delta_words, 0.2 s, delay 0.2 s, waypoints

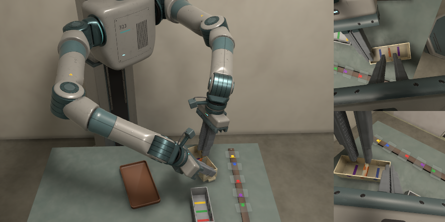R 131 965 938, 64 71 31, 43 0 -90, 1. L 109 922 1004, -19 98 -9, -43 0 90, 21. Camera 1000, -1 60 80, 100 2 0

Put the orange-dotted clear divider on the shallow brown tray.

R right 1 up 1 tipaway 0 close 1 L left 5 down 15 cw 1
